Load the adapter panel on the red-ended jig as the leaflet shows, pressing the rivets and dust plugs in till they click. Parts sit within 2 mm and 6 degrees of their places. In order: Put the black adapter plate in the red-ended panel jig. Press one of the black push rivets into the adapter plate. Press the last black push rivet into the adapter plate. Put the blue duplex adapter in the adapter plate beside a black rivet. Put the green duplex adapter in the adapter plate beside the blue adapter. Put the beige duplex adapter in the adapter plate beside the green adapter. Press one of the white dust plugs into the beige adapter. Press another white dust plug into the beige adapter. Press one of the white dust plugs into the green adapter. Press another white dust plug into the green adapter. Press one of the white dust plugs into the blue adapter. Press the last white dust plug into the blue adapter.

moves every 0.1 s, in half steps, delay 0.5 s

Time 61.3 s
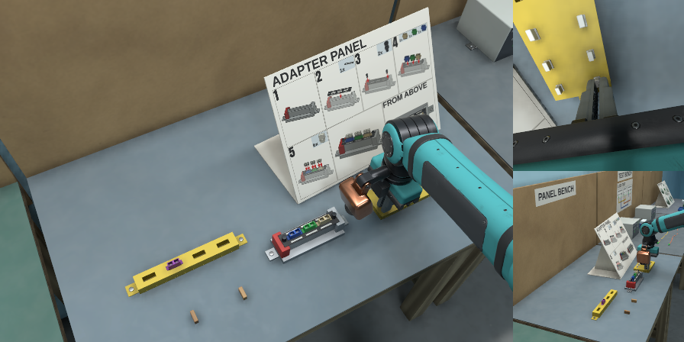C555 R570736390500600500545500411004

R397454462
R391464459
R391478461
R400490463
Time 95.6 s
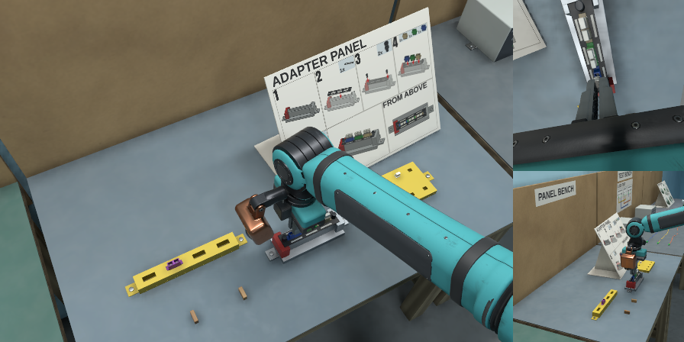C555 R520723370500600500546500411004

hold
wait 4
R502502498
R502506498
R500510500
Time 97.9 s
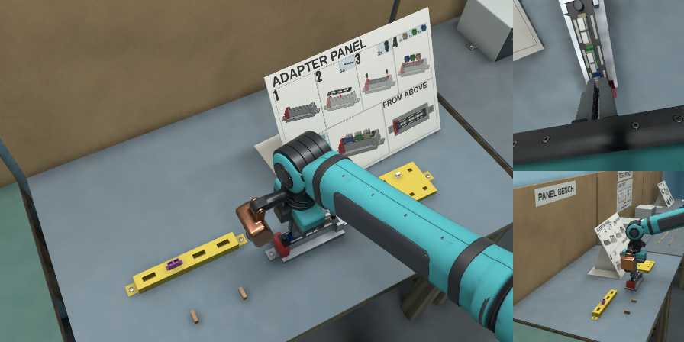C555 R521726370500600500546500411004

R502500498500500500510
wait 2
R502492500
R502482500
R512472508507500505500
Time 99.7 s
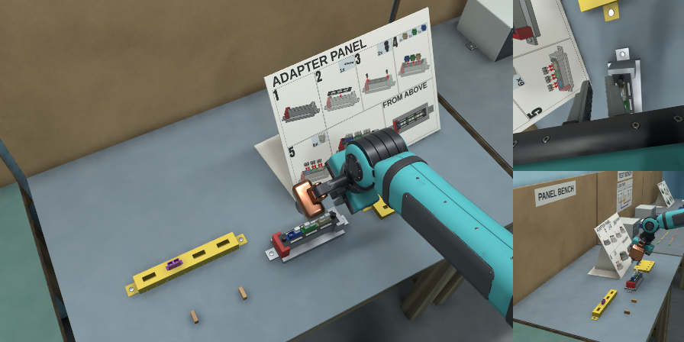C555 R548720392485593535543538418019

R599540551463502484500
R578544539459502487500
R555542522457500489500
R530532509464500492500
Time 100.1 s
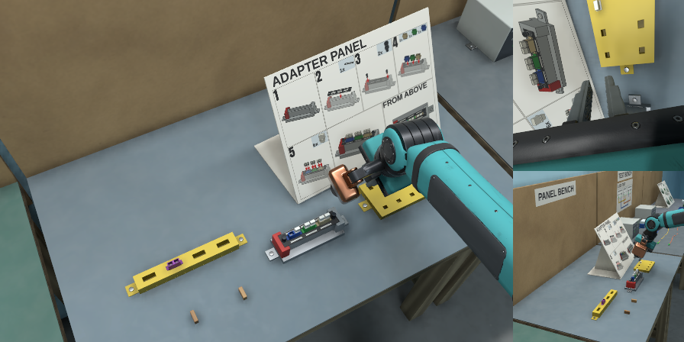C555 R565723403490594532544533417019

hold
R504504497
hold
hold
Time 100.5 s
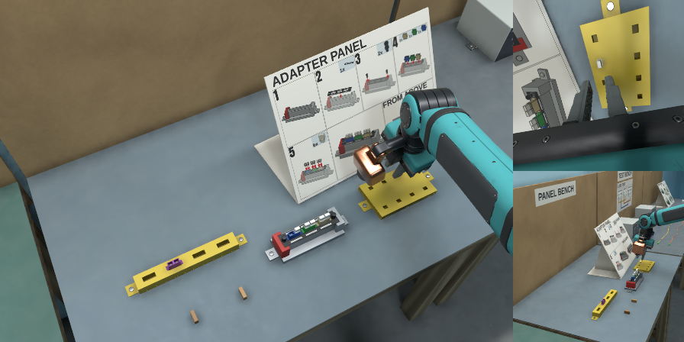C555 R579730410498600510545509411019

hold
hold
hold
R498500498
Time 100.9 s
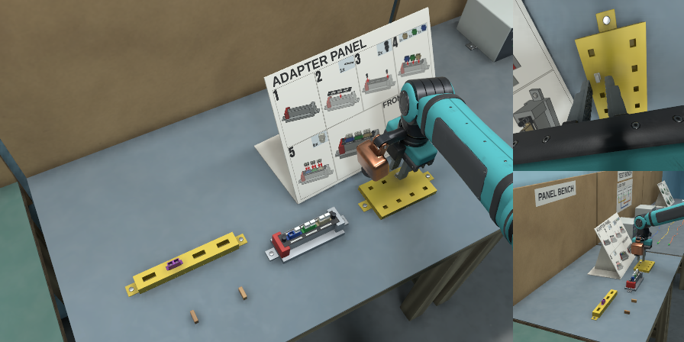C555 R581733411500600500545500411019

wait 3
R500506498
R500514498
R500516498
R500514498
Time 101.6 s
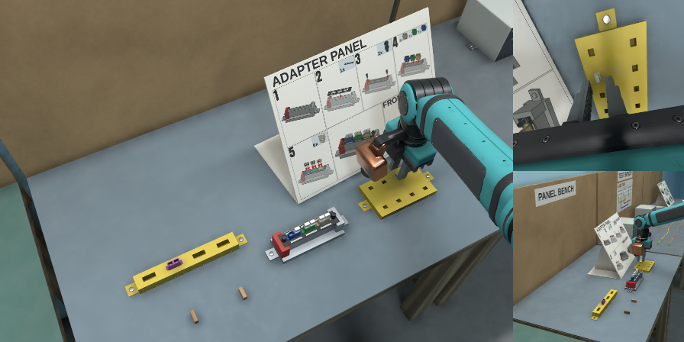C555 R580733411500600500545500411019

hold
hold
hold
R500498500500500500480
hold
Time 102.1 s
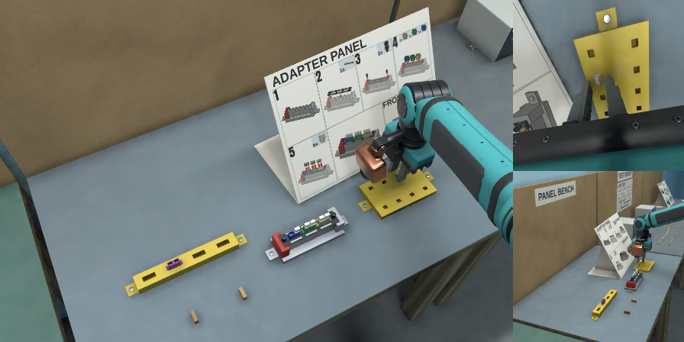C555 R580735411500600500545500411019

hold
hold
hold
hold
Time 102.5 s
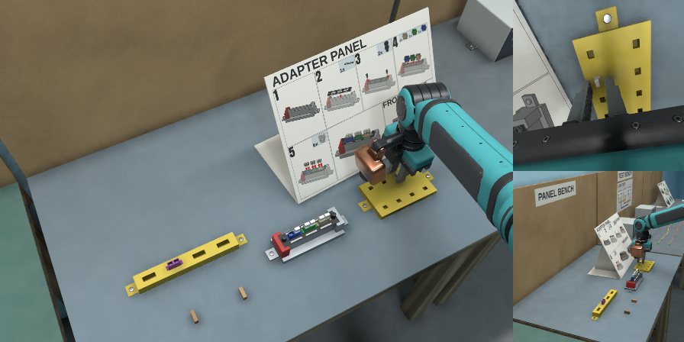C555 R580736411500600500545500411019

R500486498
R497472494
R481458485
R460452471
R433450455
R414452441
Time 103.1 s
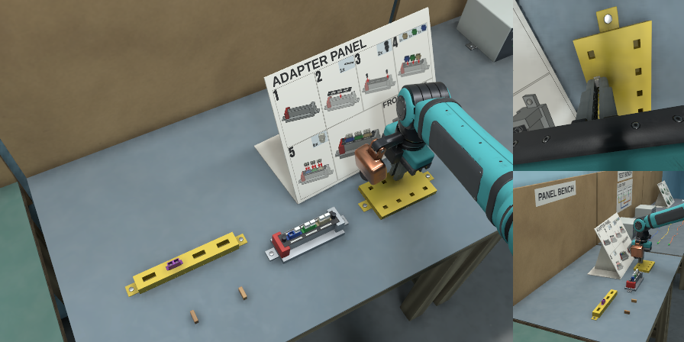C555 R580736411500600500545500411004

R403456434
R400460429
R398464429
R396468430
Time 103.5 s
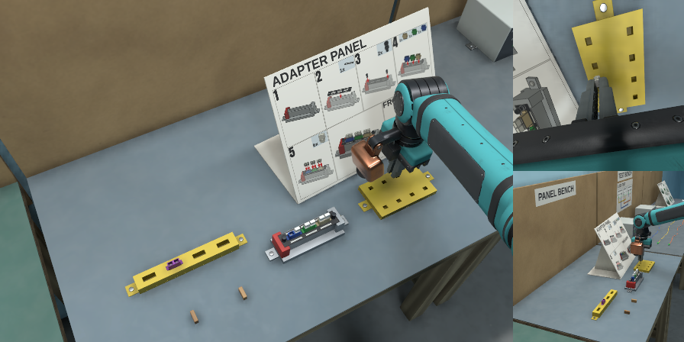C555 R575729407500600500545500411004

R395472428
R395476428
R395478428
R395484428
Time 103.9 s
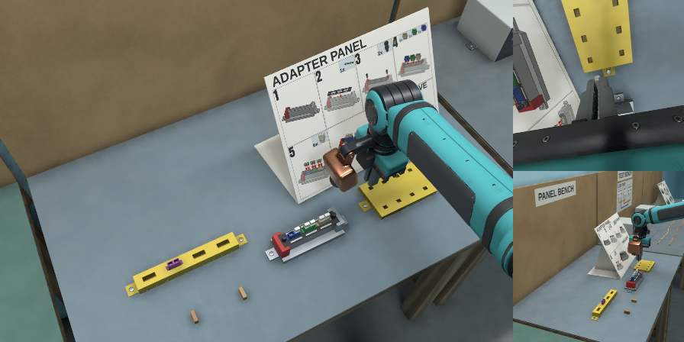C555 R558722395501600501545500411004

R393492428
R398502429
R416516442498500502500
R439528458
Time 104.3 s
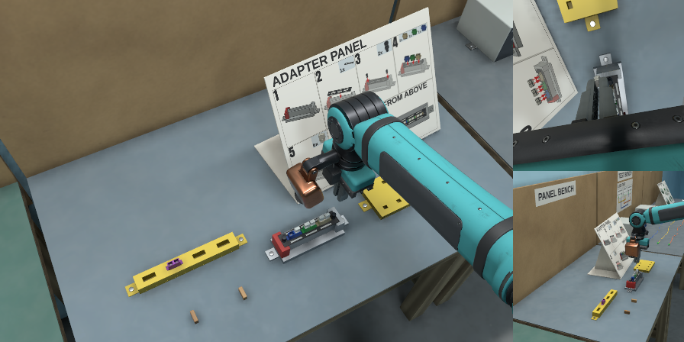C555 R539717383501600501545500411004

R465532476
R486528488
hold
hold
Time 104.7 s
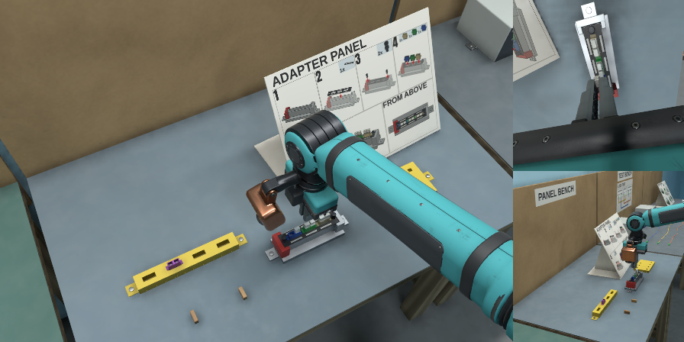C555 R522717371501600501545500411004

R502500500
hold
hold
hold
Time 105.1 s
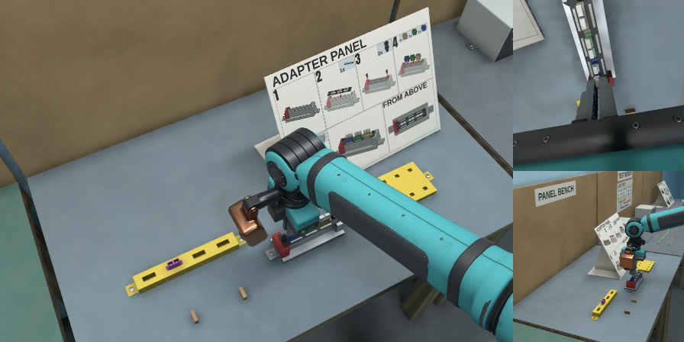C555 R518723368500600500545500411004

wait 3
R504498499
R504500499
R502504498
R502508498
R500512498
R502512500
R502512500
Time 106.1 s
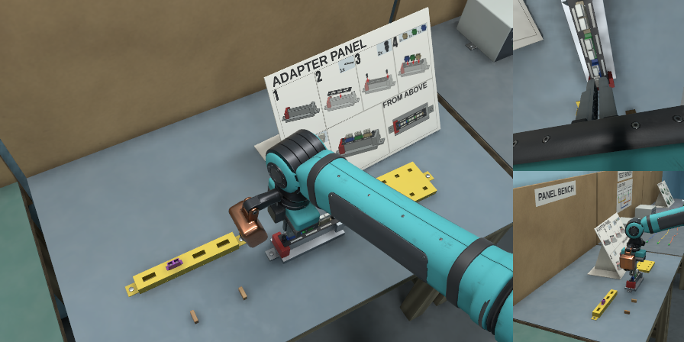C555 R518723368500600500545500411004

R502512498
R502514498
R502518498
hold
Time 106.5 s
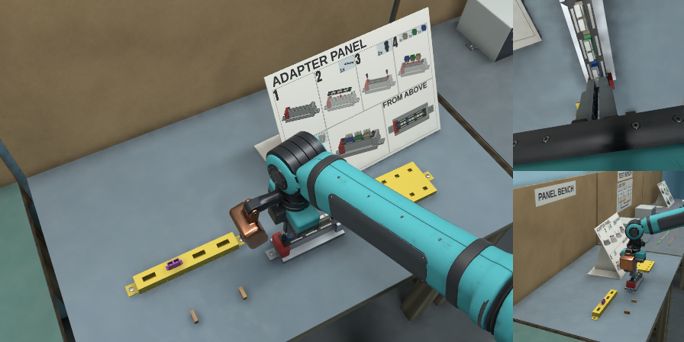C555 R518725368500600500545500411004

R502498500
hold
hold
hold
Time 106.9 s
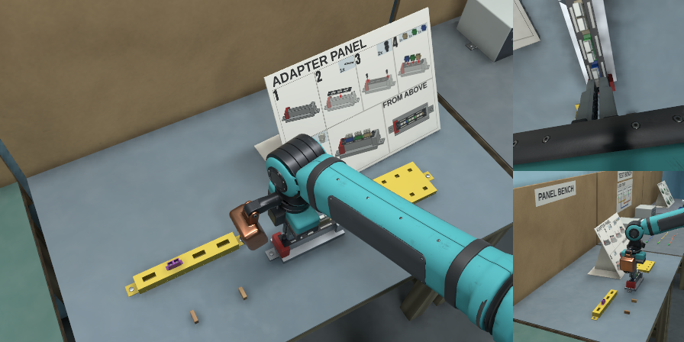C555 R518726368500600500545500411004

hold
hold
R502500498500500500514
R502500498500500500510
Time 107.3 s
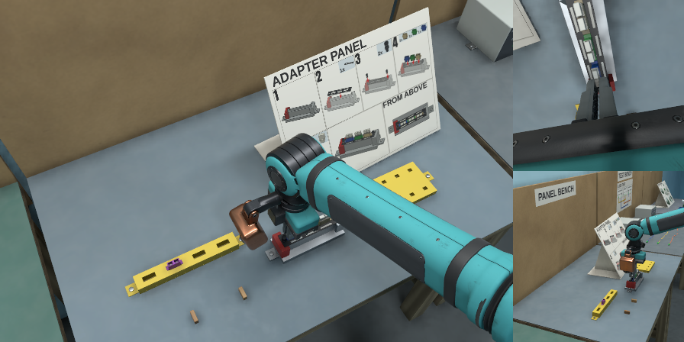C555 R518725368500600500545500411004

hold
hold
R502492498
R502480500
R502462500502500502540
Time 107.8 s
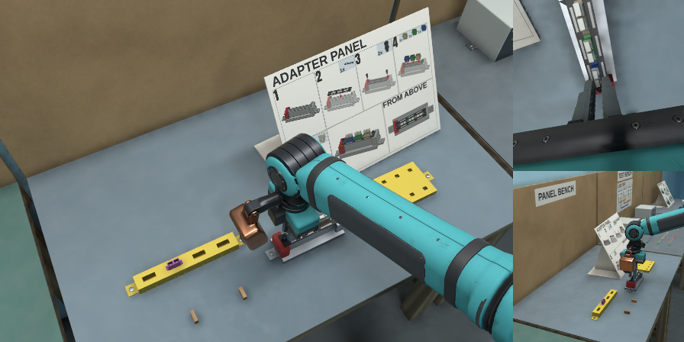C555 R518726368500600500545500411014

R504436497510500508540
R505414493519500515540
R513400483526500520540
R520400474531500523540
R528406464531500525530
